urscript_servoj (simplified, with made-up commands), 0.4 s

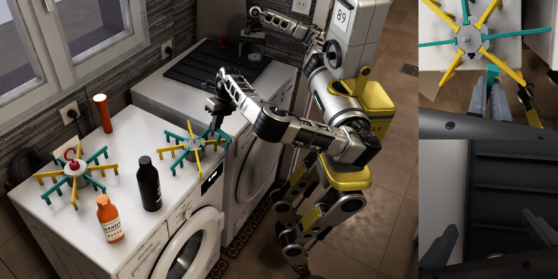R joints 108 107 -91 90 -82 107 -88, 252 -575 1037, 6 22 -97, 96 -28 0, 93. L joints 111 3 -100 82 98 -89 -160, 462 -28 1062, 21 13 -97, -81 -53 -25, 7. Torso joints 429. Base. Camera 544 935 1915, -4 -72 -69, -100 6 0
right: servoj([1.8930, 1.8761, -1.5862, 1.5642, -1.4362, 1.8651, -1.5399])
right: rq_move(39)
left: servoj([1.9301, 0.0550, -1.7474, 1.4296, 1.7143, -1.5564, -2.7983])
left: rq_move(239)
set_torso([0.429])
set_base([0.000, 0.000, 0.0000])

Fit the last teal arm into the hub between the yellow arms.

right: servoj([1.7551, 1.8762, -1.5224, 1.3163, -1.6445, 1.7684, -1.5568])
left: servoj([1.8327, 0.1310, -1.7073, 1.2221, 1.8256, -1.5784, -2.7376])
left: rq_move(255)
set_base([0.000, 0.000, 0.0001])
